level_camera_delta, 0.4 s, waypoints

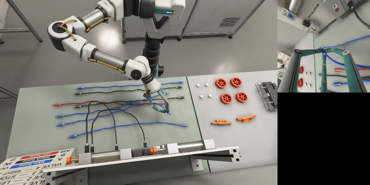R 199 788 217, 54 62 -57, -43 78 45, 8, tips 0 -11 196, 8 6 198, -8 6 198. Base. Camera 904, 6 93 37, 100 -6 0

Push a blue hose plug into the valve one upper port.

R443488443490540493549t500526489i450477466m548476468
